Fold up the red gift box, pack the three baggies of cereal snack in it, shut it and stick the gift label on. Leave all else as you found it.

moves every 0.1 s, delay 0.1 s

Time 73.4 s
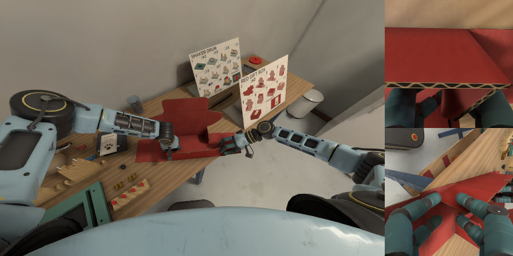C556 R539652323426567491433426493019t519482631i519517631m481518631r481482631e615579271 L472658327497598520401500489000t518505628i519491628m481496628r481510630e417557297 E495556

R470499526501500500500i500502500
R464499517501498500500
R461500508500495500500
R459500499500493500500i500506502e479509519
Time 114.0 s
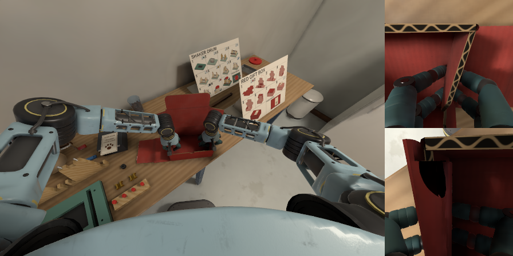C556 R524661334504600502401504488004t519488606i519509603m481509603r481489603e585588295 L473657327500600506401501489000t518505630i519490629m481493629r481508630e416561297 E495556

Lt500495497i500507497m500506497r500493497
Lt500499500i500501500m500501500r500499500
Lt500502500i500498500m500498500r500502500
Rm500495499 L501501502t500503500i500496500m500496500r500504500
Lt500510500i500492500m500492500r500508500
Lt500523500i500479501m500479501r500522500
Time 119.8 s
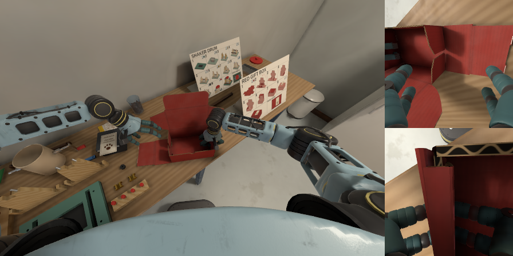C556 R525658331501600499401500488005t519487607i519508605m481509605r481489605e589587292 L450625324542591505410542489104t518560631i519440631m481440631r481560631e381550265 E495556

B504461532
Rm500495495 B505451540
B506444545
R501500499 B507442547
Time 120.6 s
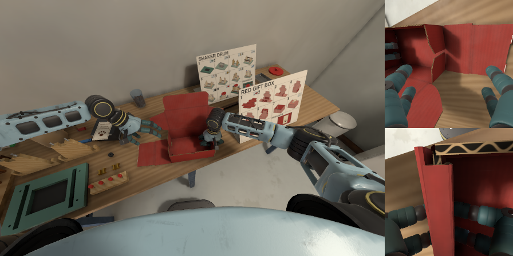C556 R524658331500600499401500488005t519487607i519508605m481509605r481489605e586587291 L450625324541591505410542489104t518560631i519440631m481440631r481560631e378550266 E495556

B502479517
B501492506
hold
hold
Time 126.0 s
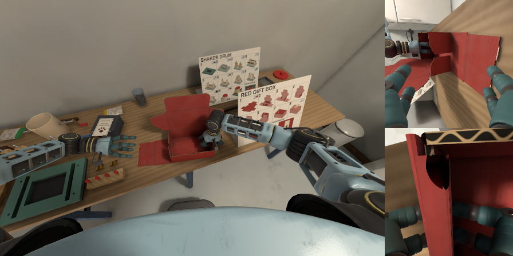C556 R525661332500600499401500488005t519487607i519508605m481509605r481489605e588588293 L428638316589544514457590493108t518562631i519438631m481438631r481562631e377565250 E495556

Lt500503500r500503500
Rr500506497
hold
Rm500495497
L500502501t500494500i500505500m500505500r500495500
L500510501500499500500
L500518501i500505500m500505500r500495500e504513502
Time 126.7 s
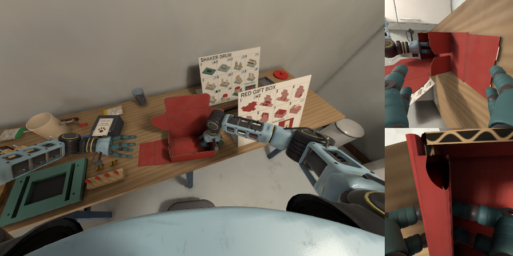C556 R525661332500600499401500488005t519487607i519508605m481509605r481489605e588588293 L428638316589544514457590493112t518565631i519435631m481435631r481565631e377565250 E495556

L501524501t500496501i500506501m500506501r500494501e506519503
L502524501t500499500i500501500m500501500r500499500e507520503
L504517501e505514501
L505509501t500501500e503509499
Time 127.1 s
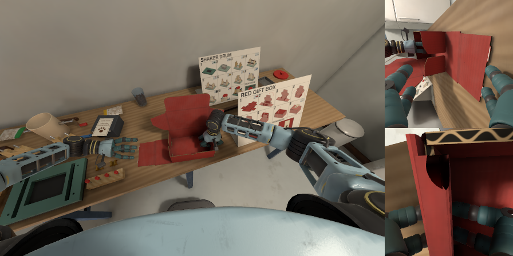C556 R525661332500600499401500488005t519487607i519508605m481509605r481489605e588588293 L428644316589544514457590493102t518559631i519441632m481441632r481559632e378569252 E495556

Rt500503498 L508504502e502506498
Rr500506496 L511501502
Ri500497498 L517501503
L521501504t500502499e502506499
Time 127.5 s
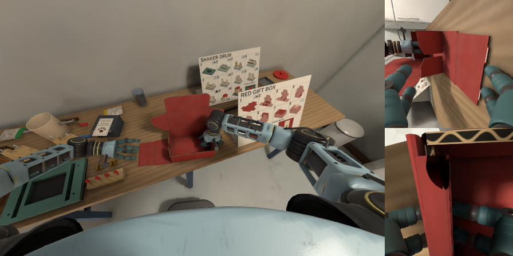C556 R525661332500600499401500488005t519487607i519508605m481509605r481489605e587588293 L430646317589544514456590493102t518559632i519440631m481440631r481559632e379572252 E495556

L517501503r500502499e502506498
Lt501503499r500503499
L509501501
hold
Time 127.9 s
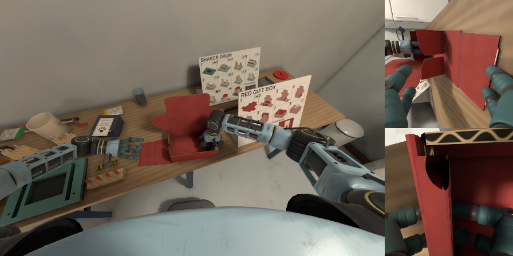C556 R525661333500600500401500488005t519487607i519508605m481509605r481489605e588588294 L434646318588546515455589493104t518560631i519440631m481440631r481560631e380573251 E495556

hold
Lt500500501
Lt500499501r500499501
Rm500495496
hold
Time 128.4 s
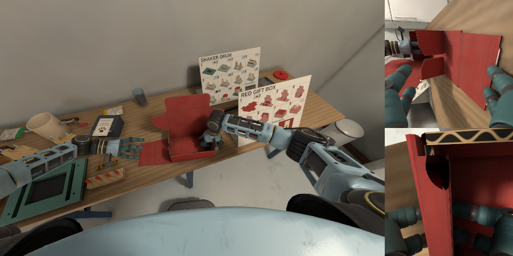C556 R525661333500600499401500488005t519487607i519508605m481509605r481489605e588588294 L434646318587546514454589492105t518562631i519440631m481440631r481562631e380573251 E495556

L508503500t501498501r500498501
L510502500
L510500500
L511497500500500498500t500497501r500497501e501505496
L511494500e500503495
L511490500500500498500
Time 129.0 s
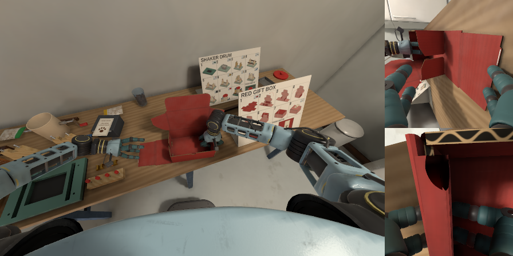C556 R525661332500600499401500488005t519487607i519508605m481509605r481489605e588588293 L435645318587547514453588493106t519563631i519440631m481440631r481562631e380573250 E495556

Rr500507496 L510487501500500499500t501494502r500494502
Rt500503499 L511485501500500501500t500493502i500505501m500505501r500491503
L513484502499500502500t500489503i500511502m500512502r500484504
L515484502499500504500t500484504i500518503m500518503r500478505
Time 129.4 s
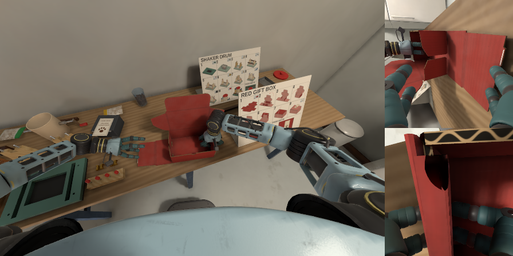C556 R525661332500600499401500488005t519487607i519508605m481509605r481489605e588588293 L436642317586549515451587492108t518565630i519441631m481441631r481565630e379571248 E495556

Rm500494497 L517485503499500505500i500514502m500514502r500479504
L520486503499500506500t500489502i500504501m500504501r500484503
Rm500494496 L523488503499501506500t500494501i500496500m500495500r500491502
Rr500507495 L524489503499501506500t500498501i500492499m500492499r500495501
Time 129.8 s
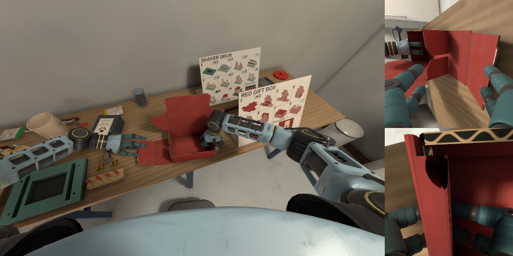C556 R525661333500600499401500488005t519487607i519508605m481509605r481489605e589588294 L438638318581557514443582490085t518557632i519456634m481456634r481557632e377567248 E495556

Ri500497499 L525490503498501507500t500499501i500492499m500491499r500497501
Rt500503498 L526491504498500507500t500499500i500493498m500493498r500497500
L527491504499500508500i500494499m500494499r500497501
L526493504499500508500t500497501i500495499m500496499r500497501
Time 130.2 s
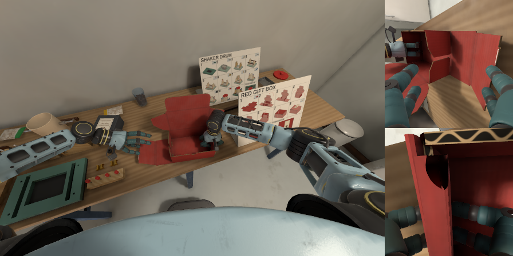C556 R525661332500600499401500488005t519487607i519508605m481509605r481489605e588588293 L443634319574567512434575489097t518561631i519447633m481447633r481560631e377565249 E495556

L520495503t500497501m500497499
hold
L509501501500500499500i500498499m500498499r500496501
hold
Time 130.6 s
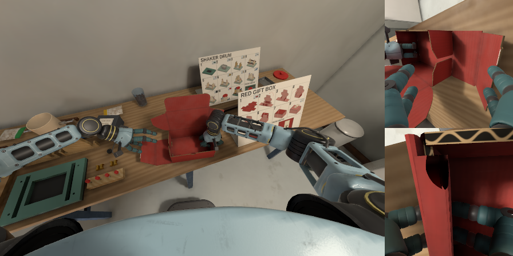C556 R525661332500600499401500488005t519487607i519508605m481509605r481489605e588588294 L448632320567573511428568488103t518562630i519443632m481443632r481562630e377564251 E495556

Lt500497501r500497501
Ri500497498
hold
L507502501500500498500
L513500502500500501500
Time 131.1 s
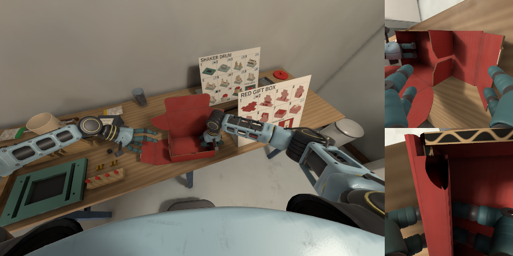C556 R525661332500600499401500488005t519487607i519508605m481509605r481489605e588588294 L448632320566574511427567488105t518563630i519442631m481442631r481562630e377564252 E495556

L520499503499501505500
Rm500495495 L526499504498501509500
Rt500504499 L530499505498500511500e509500525
L530499505498500511500
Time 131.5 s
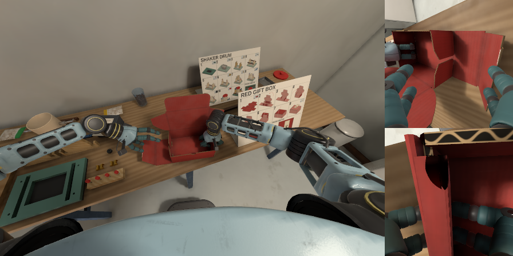C556 R525661333500600499401500488005t519487607i519508605m481509605r481489605e588588294 L452631320562578510423562487105t518563630i519441631m481442631r481562630e378564255 E495556

L525496504499500509500
L508490501500500501500
Rt500503498r500507495 L487485498501500492500
Rm500494496 L464489493502500484500i500498500m500498500r500501500
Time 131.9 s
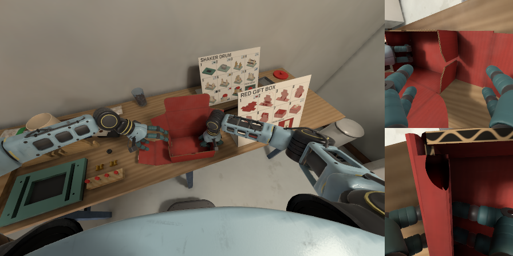C556 R524661332500600499401500488004t519488607i519508605m481510605r481489605e587588293 L458630321553585509417553486102t518560631i519441631m481442631r481560631e380564261 E495556

L450500491503500478500r500501500
L444513491505500476500t500501500
L444524493505499476500
L450535494505499476500
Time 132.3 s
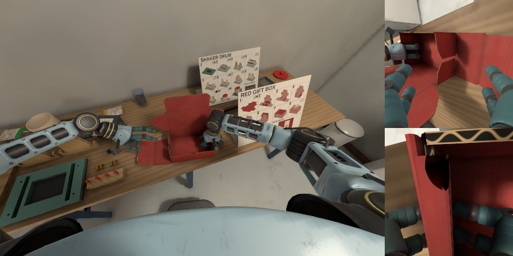C556 R525661332500600499401500488005t519488607i519508605m481510605r481489605e587588293 L446628319569572510429569488104t518560631i519440631m481440631r481560631e376562250 E495556

L462541496505499477500
L486541499505499481500
L509535502504499485500
L530524505e513530510
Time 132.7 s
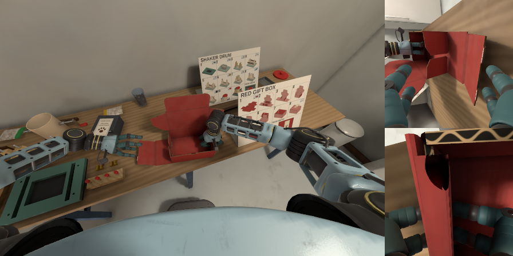C556 R525661332500600499401500488005t519487607i519508605m481510605r481489605e588588293 L433639317584552513449585491105t518561631i519439631m481440631r481561631e377568247 E495556

Rm500493496 L541513507501500495500
L544505507
L542500507
L537497506500500499500
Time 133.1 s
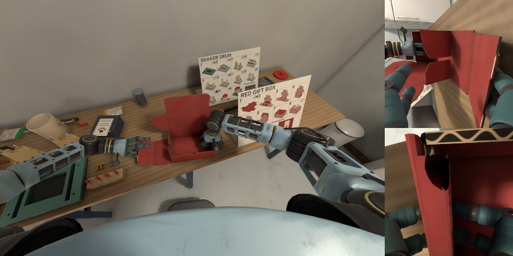C556 R525661332500600499401500488005t519487607i519508605m481509605r481489605e587588293 L443645319588544514456590493105t518561631i519439631m481440631r481561631e381576251 E495556

L531492505501500498500
L525484504501500496500t500499500
L521477504501500495500r500499500
L520472503501500494500r500498501
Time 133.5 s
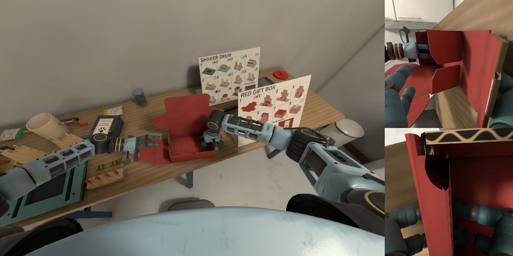C556 R525661332500600499401500488005t519487607i519508605m481509605r481489605e588588293 L454643320589543515458590493106t518562631i519439631m481440631r481562631e382579252 E495556

L520471503501500493500r500497501
L522472504501500493500t500498501
L524475504501500493500e502506499
Rt500502498m500493495 L526480504501500493500t500498501r500497501e506513500
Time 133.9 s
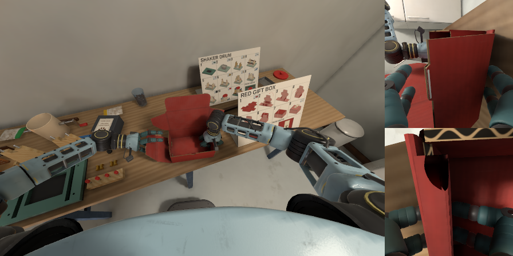C556 R525661332500600499401500488005t519487607i519508605m481509605r481489605e588588293 L460634321592537515464593494105t518561631i519439631m481440631r481561631e382578252 E495556

L527486505501500492500
L525495504501500492500t500498500
Rt500503499 L520503504501499492500r500497500e513523500
L513505502501499494500
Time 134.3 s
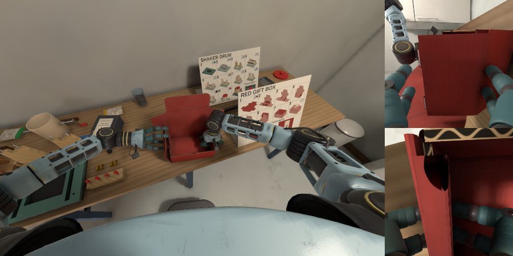C556 R524661332500600499401500488005t519487607i519508605m481509605r481489605e588588293 L468629323594529515471596495104t518560631i519439631m481440631r481560631e384582253 E495556

hold
hold
Lr500501500
Lt501501500
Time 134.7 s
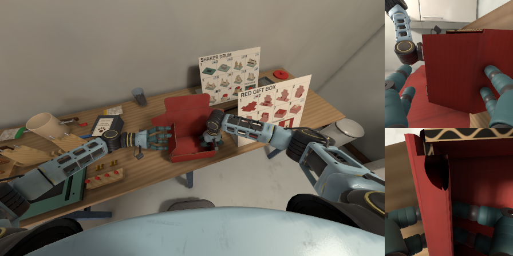C556 R525661332500600499401500488005t519487607i519508605m481509605r481489605e588588293 L471630323596524516476597496103t518558631i519439631m481440631r481558631e386586252 E495556

Lr500502500
L501502501t500493500i500506500m500507500r500493500
L500507501t500488500i500511500m500512500r500488500e505507499
L499512501500501500500t500488500i500511500m500511500e507511498
Ri500496498 L499516501500501503500t500489496i500510500m500511499r500489497e507509499
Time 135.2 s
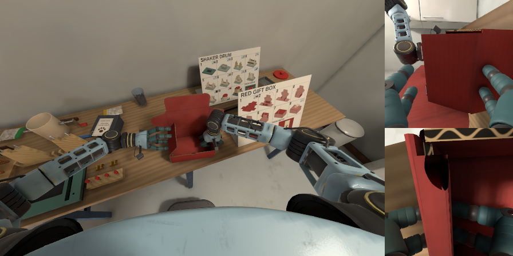C556 R524661332500600499401500488005t519487607i519508605m481509605r481489605e588588293 L471631323596524516476597496092t519553631i519445632m481445631r481554631e387586252 E495556

L501518501499500507500t500488489i500511494m500511492r500488490
L506518501498500512500t500493491i500511490m500512488r500492492
L510517502497500517500t500495492i500506492m500506491r500494491
L513517502496500521500i500505492m500504494
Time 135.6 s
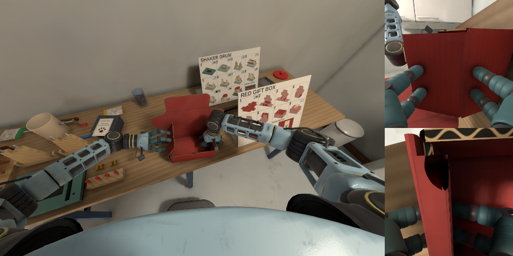C556 R525661332500600499401500488005t519487607i519508605m481509605r481489605e587588293 L471636323594530515470595495064t519539623i519458627m481460625r481540624e388589253 E495556

L513516503496500524500t500493498i500511500m500510500r500489498
L511514502496500525500t500487496i500521496m500519496r500481495
L509511502497500525500t500501500i500501497m500499498r500501499
L509510502497500525500i500495495r500506499
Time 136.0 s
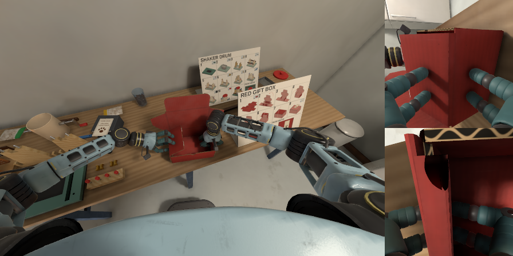C556 R525661332500600499401500488005t519487607i519508605m481509605r481489605e587588293 L474642324584552513448585491046t519531618i519468622m481469621r481531620e388584259 E495556

L509509502496500525500i500491496m500489498r500509500e506482529
Ri500497498 L507509502496500526500i500493498m500493499r500507500e510483531
L506509502496500526500m500495499r500502500e513486531
L505510502496500526500i500495500e517490530
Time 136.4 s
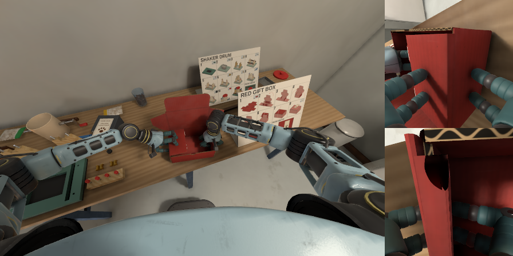C556 R524661332500600499401500488005t519487607i519508605m481509605r481489605e587588293 L476645324567573510428568488055t519536619i519465617m481464618r481537619e389579267 E495556

L505509502496499526500m500495500r500499500e521493530
L505508502496499526500i500494500e524494530
L504507502497499524500i500494500
L502505502498500517500
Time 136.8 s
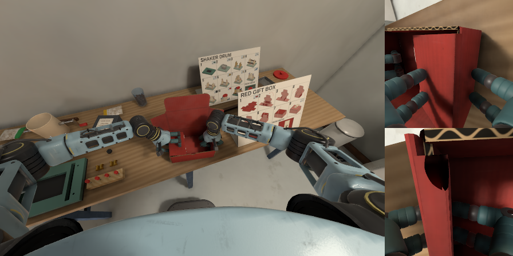C556 R524661332500600499401500488005t519487607i519508605m481509605r481489605e587588293 L477648324545589507412545485056t519536619i519464618m481463618r481537619e395576276 E495556

L501503501499500510500i500494500
Lm500496500
Rm500493494 Li500495500
Rt500504499 Li500495500
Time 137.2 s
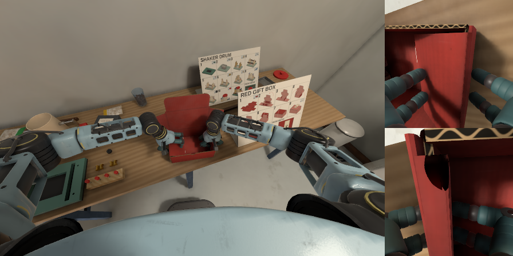C556 R524661332500600499401500488005t519487607i519508605m481509605r481489605e587588293 L477649324531595505406532485057t519536619i519463619m481463619r481537619e399575281 E495556

hold
L500501500500500502500t500491493i500498500m500499500r500491493
L498505500499500507500t500489490i500501500m500501500r500488490
L496509500498500512500t500492493
Rt500503498 L495511500497500516500t500501502i500507498m500507498r500499501
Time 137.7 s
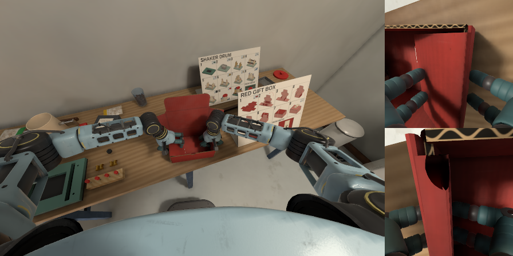C556 R524661332500600499401500488004t519488607i519508605m481509605r481489605e587588293 L477650324529596505406529484051t519530614i519463619m481463619r481530614e400575282 E495556

L495511500497500517500t500503505i500510498m500510498r500501505
L495511499497500517500t500497499i500512494m500512494r500496499
L495511499498500515500
L495508499499500512500r500495496
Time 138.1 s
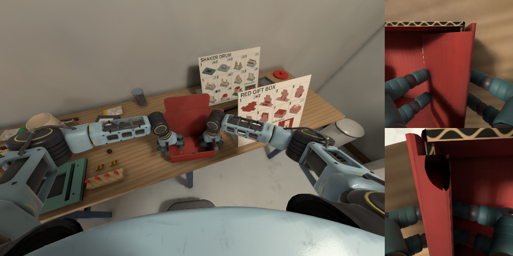C556 R524661332500600499401500488004t519487607i519508605m481509605r481489605e587588293 L475654324512599502402512484042t519529615i519470617m481470617r481527614e406575286 E495556

L496506499
Lt500499499i500504497m500504497r500498499
Lt500498498i500504496m500504496r500498498
L499501500
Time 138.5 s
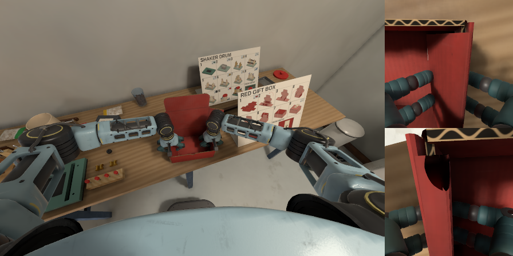C556 R524661332500600499401500488004t519487607i519508605m481509605r481489605e587588293 L473656324502600501401502484034t519525611i519474613m481474613r481523610e409576288 E495556

L500500500
hold
Lt500498498i500505496m500504496r500498498
L499500500t500497498m500504497
Lt500496499i500505497m500505497r500496499
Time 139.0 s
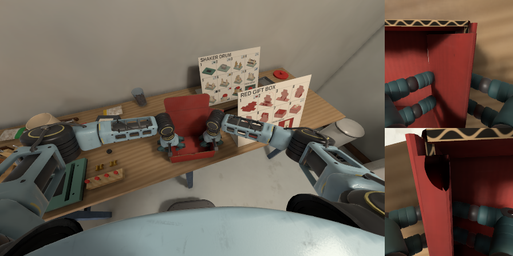C556 R524661332500600499401500488004t519487607i519508605m481509605r481489605e587588293 L473656324501600501401501484029t519522608i519477609m481477609r481521608e410576288 E495556

Rr500507496 Lr500497499
Li500505498m500505498r500496499
Lt500498499i500505497m500505497r500496498
Li500506497m500506497
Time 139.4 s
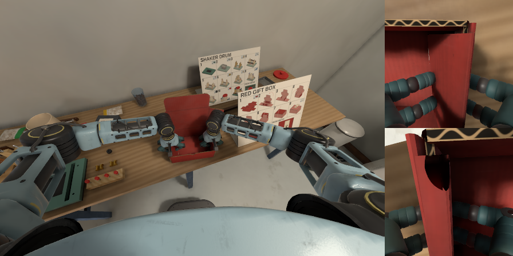C556 R524661332500600499401500488004t519487607i519508605m481509605r481489605e587588293 L473656324501600501401501484025t519519608i519478609m481478609r481519608e410576288 E495556

Lt500498498r500495497
L498501500500500500500t500497499i500507497m500506497
Rt500502498 L497502500499500501500t500497498i500507496m500506496
L496503500499500502500m500507496r500494497
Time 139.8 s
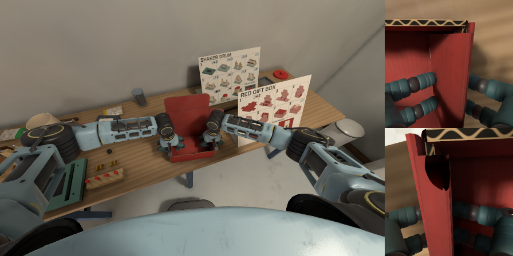C556 R524661332500600499401500488005t519487607i519508605m481509605r481489605e587588293 L473656324501600501401501484023t519518607i519479608m481479608r481518607e410576288 E495556

L495503500499500503500i500507496m500507496r500494497
L495504499499500503500t500497498i500508495m500508496
L494504499499500503500i500508495r500495497
L494504499t500497498i500508495m500508495
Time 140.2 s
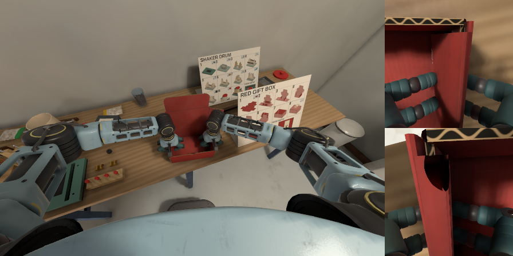C556 R524661332500600499401500488005t519487607i519508605m481509605r481489605e587588293 L472657324498600500401498484020t519516607i519481607m481481607r481515606e410576289 E495556

Rt500503499i500496498 L494504499500500502500i500508495m500508495r500496498
L495504499t500497498i500508495m500508495r500495498
L495505500i500509495m500508495
L496505500i500508495m500508495r500496498
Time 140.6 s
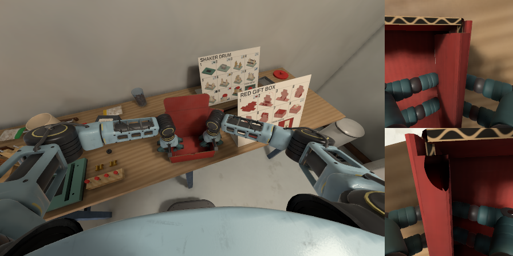C556 R524661332500600499401500488005t519487607i519508605m481509605r481489605e587588293 L471658323496600500401496483016t519514606i519482606m481482606r481512604e411576289 E495556

Lt500498498
Lt500499498
L497503500
hold
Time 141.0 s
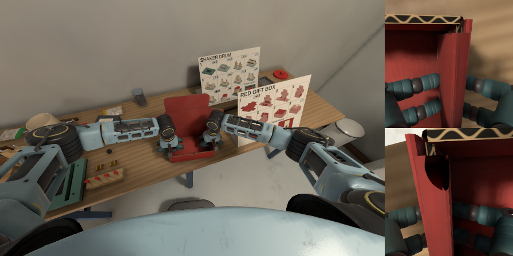C556 R524661332500600499401500488005t519487607i519508605m481509605r481489605e587588293 L471658323496600500402496483013t519514606i519484605m481484605r481511603e411576289 E495556

Lr500498500
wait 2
Rr500507495
Lm500505497
L499500500500500500500i500505497
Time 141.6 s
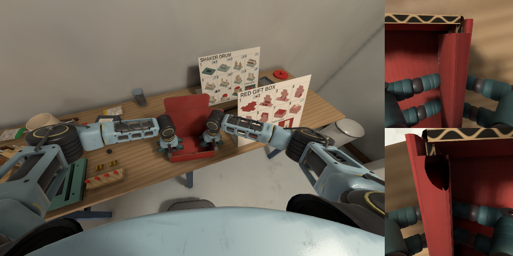C556 R524661332500600499401500488005t519487607i519508605m481509605r481489605e587588293 L471658323496600500402496483013t519514606i519485605m481485605r481511603e411576289 E495556

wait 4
Ri500496497 L498501500
L497502500499501499500r500497499
hold
hold
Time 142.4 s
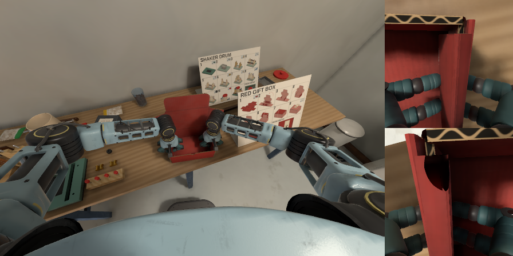C556 R524661332500600499401500488005t519487607i519508605m481509605r481489605e587588293 L471658323495600500402496483013t519514606i519485605m481485605r481512603e411576289 E495556

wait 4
L499500500500500500500
hold
Ri500496498
Rm500493495
hold
hold
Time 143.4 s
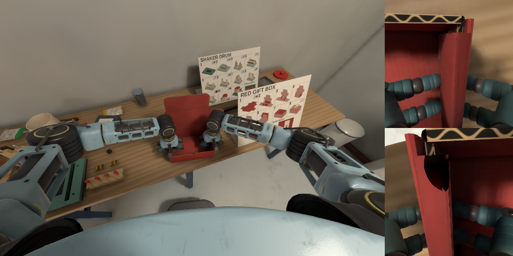C556 R524661332500600499401500488005t519487607i519508605m481509605r481489605e587588293 L471658323495600499402495483012t519514606i519485605m481485605r481511603e412577289 E495556

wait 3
L498501500
hold
L497501500
hold
hold
L498501500
Rr500506495
hold
hold
L497502500
hold
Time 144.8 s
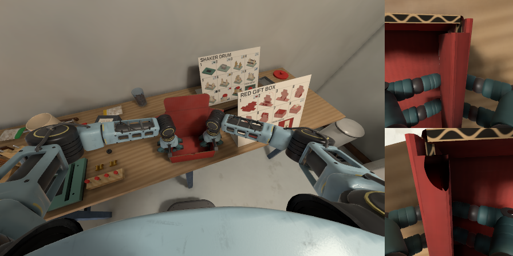C556 R524661332500600499401500488005t519487607i519508605m481509605r481489605e587588293 L471658323495600499402495483012t519514606i519485605m481485605r481511603e411577289 E495556

Lr500498500
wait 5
L497501499
Rr500507496
hold
hold
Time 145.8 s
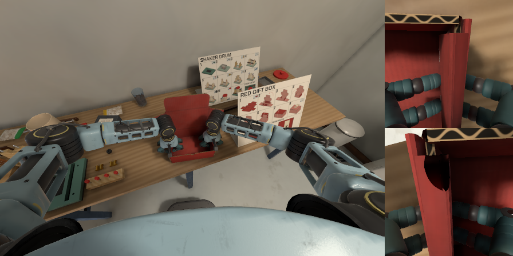C556 R524661332500600499401500488005t519487607i519508605m481509605r481489605e587588293 L471659323495600499402495483012t519514606i519485605m481485604r481511603e411577289 E495556

hold
hold
hold
hold
L497501500500501499500
hold
hold
hold
hold
Rm500492495
Ri500496497
Rm500492494
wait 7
